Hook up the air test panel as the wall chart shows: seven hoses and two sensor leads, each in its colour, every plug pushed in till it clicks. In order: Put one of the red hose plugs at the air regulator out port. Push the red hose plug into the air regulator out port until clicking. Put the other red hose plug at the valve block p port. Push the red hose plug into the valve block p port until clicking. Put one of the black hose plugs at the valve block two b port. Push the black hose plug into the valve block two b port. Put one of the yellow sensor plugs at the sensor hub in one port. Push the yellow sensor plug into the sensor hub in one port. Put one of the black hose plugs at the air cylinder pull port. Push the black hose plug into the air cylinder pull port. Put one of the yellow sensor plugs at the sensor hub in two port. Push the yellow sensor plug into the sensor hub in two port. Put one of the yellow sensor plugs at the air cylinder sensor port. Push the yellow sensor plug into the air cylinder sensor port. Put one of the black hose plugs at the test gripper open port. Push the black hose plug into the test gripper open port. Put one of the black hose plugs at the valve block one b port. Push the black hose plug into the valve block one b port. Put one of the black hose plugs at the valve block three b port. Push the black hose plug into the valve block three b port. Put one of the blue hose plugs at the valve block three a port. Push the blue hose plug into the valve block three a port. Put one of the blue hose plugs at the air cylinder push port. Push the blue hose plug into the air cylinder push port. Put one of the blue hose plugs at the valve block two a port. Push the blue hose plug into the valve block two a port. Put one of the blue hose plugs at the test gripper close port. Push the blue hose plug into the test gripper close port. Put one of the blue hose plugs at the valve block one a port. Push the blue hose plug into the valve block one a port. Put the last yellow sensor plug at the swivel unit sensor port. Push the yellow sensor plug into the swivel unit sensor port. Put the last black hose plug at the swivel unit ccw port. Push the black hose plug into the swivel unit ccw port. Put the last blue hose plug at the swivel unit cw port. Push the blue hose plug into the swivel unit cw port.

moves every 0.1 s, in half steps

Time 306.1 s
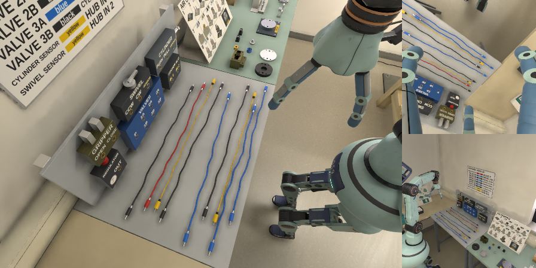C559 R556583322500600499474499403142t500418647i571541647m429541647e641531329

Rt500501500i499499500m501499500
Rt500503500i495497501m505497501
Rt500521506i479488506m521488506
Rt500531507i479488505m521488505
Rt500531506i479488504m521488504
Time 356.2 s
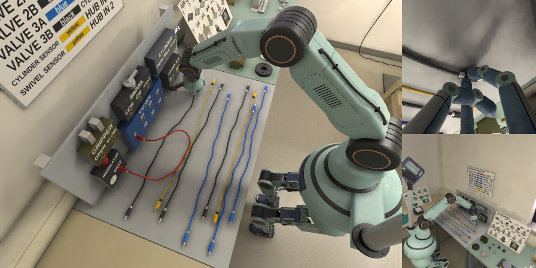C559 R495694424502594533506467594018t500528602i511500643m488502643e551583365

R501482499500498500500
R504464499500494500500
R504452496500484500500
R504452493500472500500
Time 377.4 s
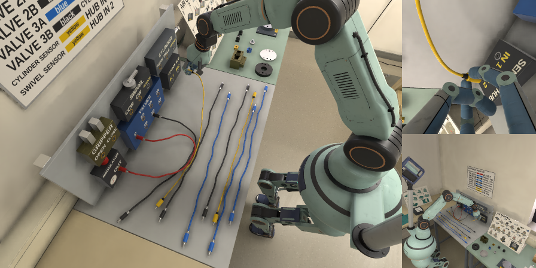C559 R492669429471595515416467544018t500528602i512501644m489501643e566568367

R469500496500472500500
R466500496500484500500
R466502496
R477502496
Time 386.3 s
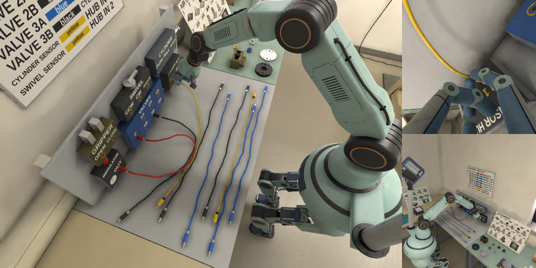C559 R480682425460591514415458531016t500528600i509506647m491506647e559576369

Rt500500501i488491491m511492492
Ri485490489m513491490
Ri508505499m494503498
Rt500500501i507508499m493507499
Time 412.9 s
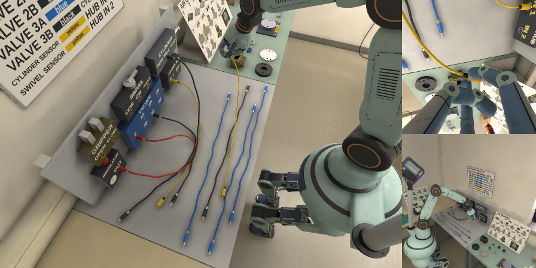C559 R526647428480595525441468574018t500528601i511501643m489501643e587549352

R424516533501462501500
R425524531501462501500
R430532530501462501500
R431538529501462501500
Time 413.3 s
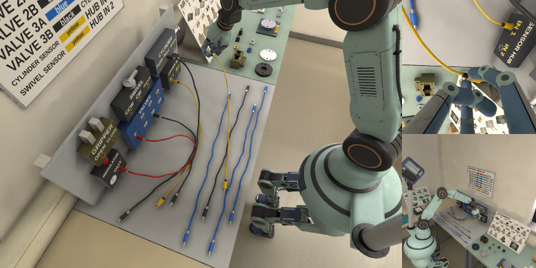C559 R510652435474595518422468554018t500528601i511501643m489501643e577558362

R434544529499462501500
R437550526499464501500
R441556525501476501500
R445556521501488501500
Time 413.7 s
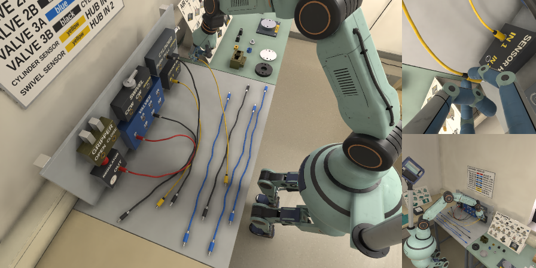C559 R496662440470595511411468533018t500528601i511501643m489501643e568571373

R457544515
R470532512
R487516507
hold
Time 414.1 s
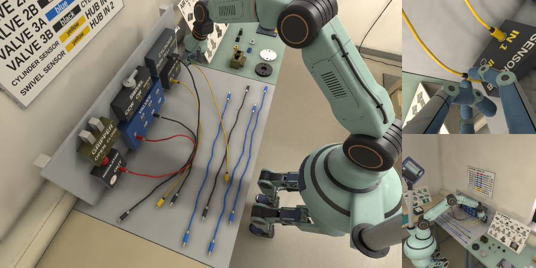C559 R489670443470595510411468532018t500528601i511501643m489501643e563579377

hold
hold
hold
hold
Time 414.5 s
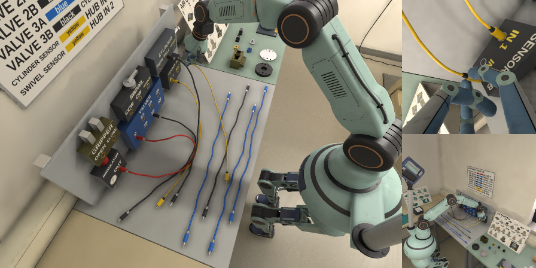C559 R489670443470595511411468532018t500528601i511501643m489501643e563579377

hold
R499516496
R497532491
R495546488
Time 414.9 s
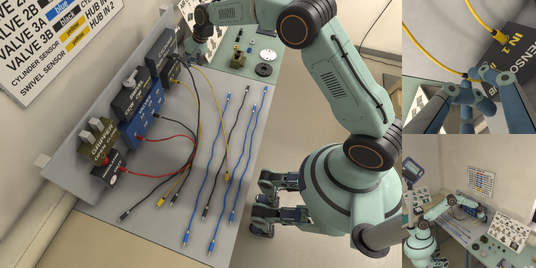C559 R489673442470595511411468532018t500528601i511501643m489501643e562579377

R492550488
R486542494
R483526499
R490512501
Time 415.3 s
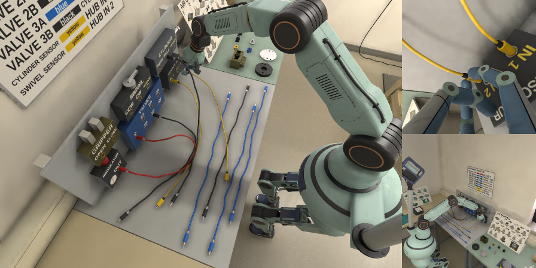C559 R486682440470595511411468532018t500528601i511501643m489501643e559584378

hold
hold
hold
R499500501
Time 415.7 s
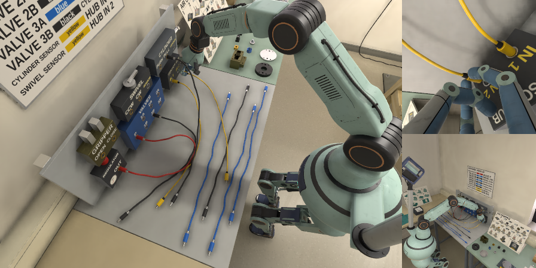C559 R486682440470595511411468532018t500528601i511501643m489501643e559584378

R496500501
R493498504
R490500504
R490500504
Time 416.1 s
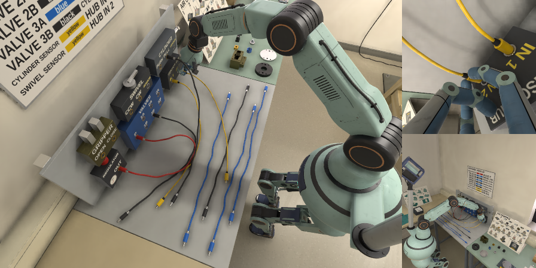C559 R484682441470595511411468532018t500528601i511500643m489501643e558585378

R490500504
R491500503501500501500
R491500503503500506500
R491498503503500509500
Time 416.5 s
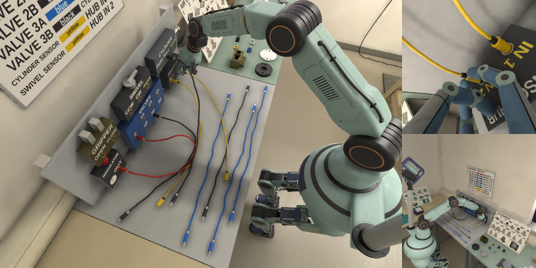C559 R483682442468594512411466532018t500528601i511499642m489499642e558586378

R493498501504500510500
R496500501504500510500
R501500499503500509500
R506500497503500506500
